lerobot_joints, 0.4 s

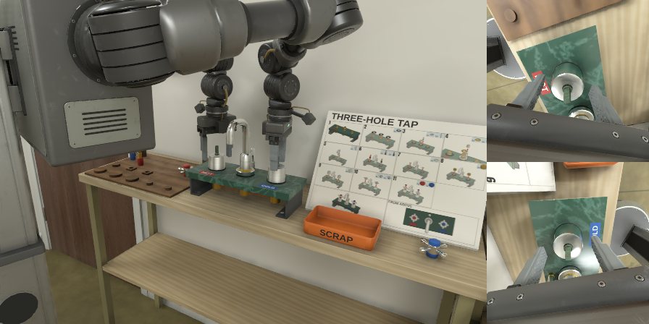R joints 102 11 -115 93 -67 10 52, 533 -104 130, 0 0 -100, -87 -49 0, 72. L joints 100 11 -113 107 -68 4 85, 464 89 118, 0 0 -100, 98 -18 -1, 72. Torso joints 760. Base. Camera -148 -742 434, 62 72 -31, 76 -65 1
{"right_j1.pos": 101.5, "right_j2.pos": 11.2, "right_j3.pos": -115.1, "right_j4.pos": 93.2, "right_j5.pos": -66.6, "right_j6.pos": 10.2, "right_j7.pos": 52.0, "right_grip.pos": 66, "left_j1.pos": 100.0, "left_j2.pos": 11.1, "left_j3.pos": -112.7, "left_j4.pos": 107.5, "left_j5.pos": -67.6, "left_j6.pos": 3.5, "left_j7.pos": 84.6, "left_grip.pos": 65, "t1.pos": 760.3, "forward.pos": 0.0, "left.pos": 0.0, "turn_left.pos": 0.0}

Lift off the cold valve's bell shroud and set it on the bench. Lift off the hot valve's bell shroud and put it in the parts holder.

{"right_j1.pos": 98.7, "right_j2.pos": 10.9, "right_j3.pos": -116.0, "right_j4.pos": 91.7, "right_j5.pos": -65.2, "right_j6.pos": 7.9, "right_j7.pos": 51.0, "right_grip.pos": 29, "left_j1.pos": 98.3, "left_j2.pos": 10.8, "left_j3.pos": -113.4, "left_j4.pos": 106.6, "left_j5.pos": -67.0, "left_j6.pos": 1.8, "left_j7.pos": 84.1, "left_grip.pos": 29, "t1.pos": 760.3, "forward.pos": -0.1, "left.pos": 0.0, "turn_left.pos": 0.0}
